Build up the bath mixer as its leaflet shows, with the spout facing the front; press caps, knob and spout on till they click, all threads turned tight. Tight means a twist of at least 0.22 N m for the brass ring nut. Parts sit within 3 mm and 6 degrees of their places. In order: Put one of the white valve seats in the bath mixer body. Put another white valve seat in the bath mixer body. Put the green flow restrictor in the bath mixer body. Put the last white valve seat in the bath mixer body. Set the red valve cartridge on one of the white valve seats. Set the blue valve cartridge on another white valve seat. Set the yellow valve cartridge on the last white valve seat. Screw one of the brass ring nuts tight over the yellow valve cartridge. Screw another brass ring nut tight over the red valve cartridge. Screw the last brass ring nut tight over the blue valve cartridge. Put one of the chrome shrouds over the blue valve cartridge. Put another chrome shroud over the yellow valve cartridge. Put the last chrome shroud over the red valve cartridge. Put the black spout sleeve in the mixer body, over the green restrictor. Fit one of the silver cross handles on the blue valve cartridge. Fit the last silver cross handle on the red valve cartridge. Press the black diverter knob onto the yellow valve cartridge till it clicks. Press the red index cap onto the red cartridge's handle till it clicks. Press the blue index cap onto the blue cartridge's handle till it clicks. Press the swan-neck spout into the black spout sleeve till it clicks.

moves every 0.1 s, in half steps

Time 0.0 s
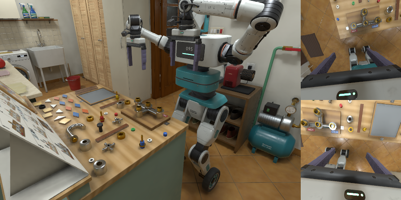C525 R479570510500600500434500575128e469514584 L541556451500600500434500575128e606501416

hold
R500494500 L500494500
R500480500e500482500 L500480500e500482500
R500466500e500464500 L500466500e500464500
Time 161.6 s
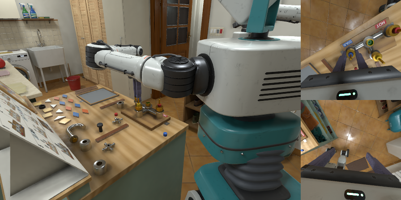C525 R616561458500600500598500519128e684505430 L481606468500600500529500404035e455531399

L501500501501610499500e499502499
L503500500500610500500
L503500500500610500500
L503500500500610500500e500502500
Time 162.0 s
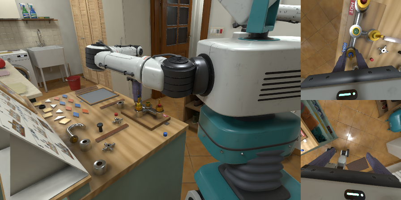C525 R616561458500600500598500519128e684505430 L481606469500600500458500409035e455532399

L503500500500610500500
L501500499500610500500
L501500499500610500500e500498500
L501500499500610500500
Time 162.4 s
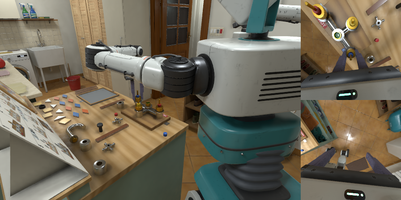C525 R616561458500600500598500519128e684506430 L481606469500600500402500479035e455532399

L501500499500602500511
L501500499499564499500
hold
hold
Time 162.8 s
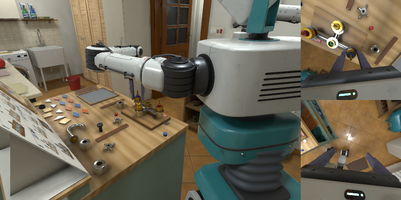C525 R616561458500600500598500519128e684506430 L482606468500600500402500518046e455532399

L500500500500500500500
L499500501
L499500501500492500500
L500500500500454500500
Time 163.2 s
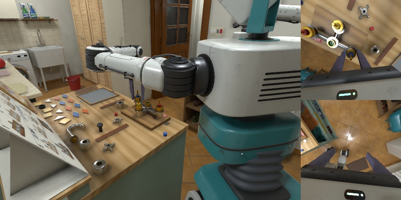C525 R616561458500600500598500519128e684506430 L482606469500600500401500511046e455533399

L500500500500412500500e501490501
L499500499500394500500
L500498500500392500500
L500500500500390500500
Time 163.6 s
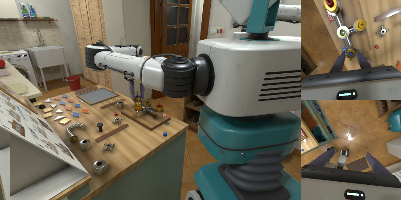C525 R616561458500600500598500519128e684505430 L482606468500600500422500438046e455532399

L500500500500390500500e501494501
L500500500500392500500
L500500500500392500500
L500500500500390500500
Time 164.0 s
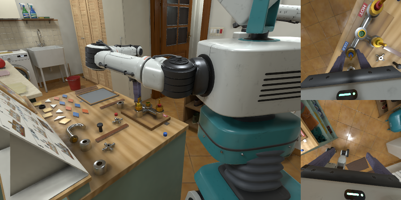C525 R616561458500600500598500519128e684506430 L481606469500600500493500400046e455531398

L500500500500390500500e501494501
L500500500499390499500
L500500500499390499500
L500500500500392500500e501492501
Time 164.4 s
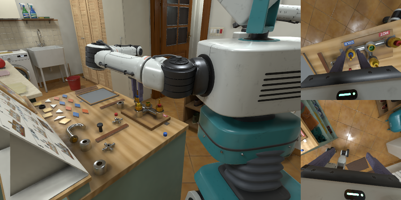C525 R616561458500600500598500519128e684506430 L482606469500600500569500428046e455531399

L500500500499392501500
L500500500500390500500
L500502500500390500500
L500500500500392500500e500492497
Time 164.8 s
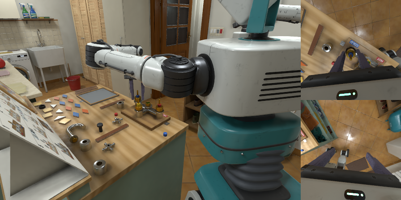C525 R616561458500600500598500519128e684505430 L482606469500600500600500502046e455530399

L500500500500392500500
L500498500500390500500
L500500500500390500500e500494497
L500500500501390499500
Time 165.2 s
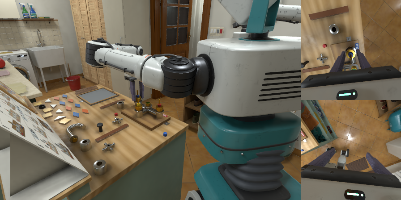C525 R616561458500600500598500519128e684506430 L481606469500600500566500575046e455528399

L500500500501392499500
L500500500499392499500e501496501
L500500500499390499500
L500500500500390500500e501488499
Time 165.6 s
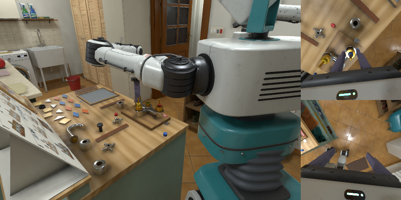C525 R616561458500600500598500519128e684505430 L482606469500600500490500599046e455528399

L500500500500390500500
L501498501500392500500
L500500500500400500500
L499502499500436500500
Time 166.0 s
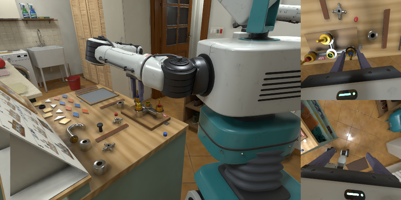C525 R616561458500600500598500519128e684505430 L481606469500600500424500565046e456527399

hold
L500500500
L500500500500500500479
hold
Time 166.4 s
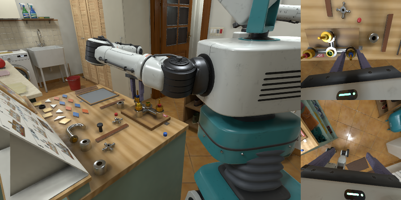C525 R616561458500600500598500519128e684505430 L481606468500600500421500562046e456527399

L500500500
hold
hold
hold
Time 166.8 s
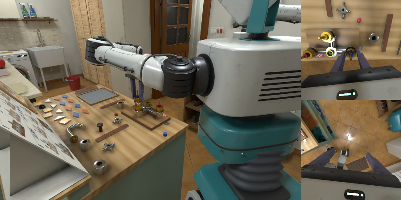C525 R616561458500600500598500519128e684505430 L481606468500600500421500562036e456527399

hold
hold
hold
hold
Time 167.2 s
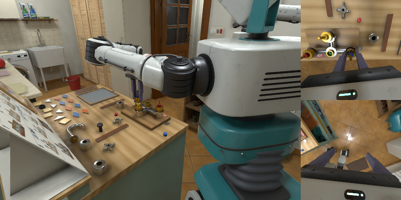C525 R616561458500600500598500519128e684505430 L481606468500600500421500562036e456527399

L500500500500546500500e501496501
L500500500500592500500
L500500500500608500500
L500500500500610500500e499504499
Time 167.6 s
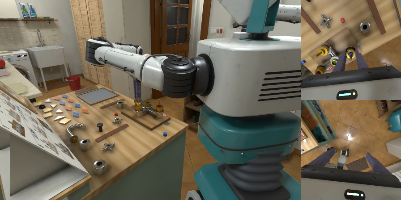C525 R616561458500600500598500519128e684505430 L481606468500600500475500597036e456527399

L500500500500610500500
L500500500500608500500
L500500500500608500500e500502500
L500500500500610500500
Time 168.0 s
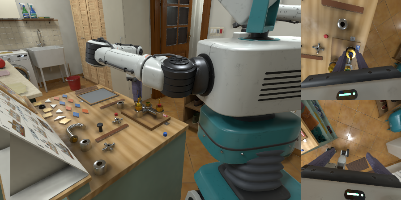C525 R616561458500600500598500519128e684505430 L481606468500600500554500584036e455528399

L500500500500610500500
L500500500500610500500e500502500
L500500500500610500500
L500500500500610500500
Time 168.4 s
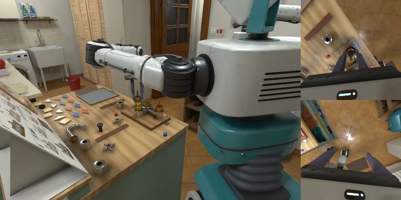C525 R616561458500600500598500519128e684506430 L481606468500600500599500517036e455529399

L500500500500608500500e499504499
L501500501500608500500
L501500501500610500500
L500500500500610500500e500498500
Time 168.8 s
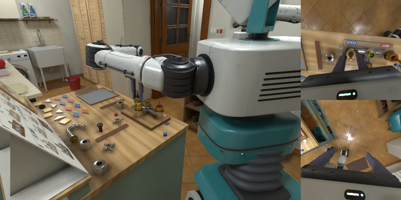C525 R616561458500600500598500519128e684505430 L481606468500600500585500448036e455530399

L500500500500610500500
L500500500500610500500
L500500500500608500500
L501500501500608500500e500502500
